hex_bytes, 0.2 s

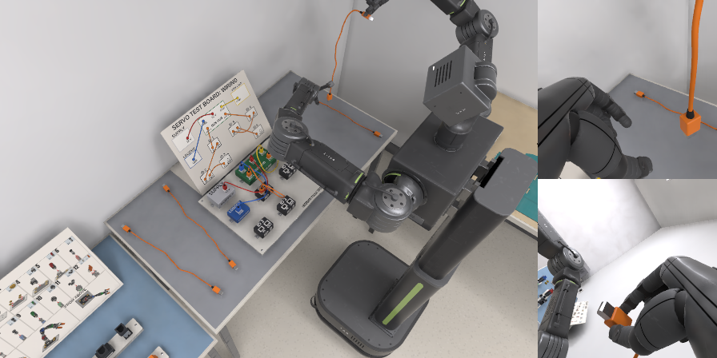R 277 679 1022, -58 74 -34, -43 -63 -65, 5, tips 12 26 104, 13 50 106, 6 38 53, -8 36 47, -18 35 42. L 153 1040 1044, 40 91 15, 35 0 -93, 22, tips 13 -15 105, 12 -63 105, 5 -37 62, -8 -34 56, -18 -33 50. Base. Camera 2067, -1 84 55, 100 2 0

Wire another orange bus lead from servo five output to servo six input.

800800800800800800FFF8008008008008008008008008008008008008008008008337FB8268087FF7E5DA58157777F180E8617F4800800800800800800800800800800800800
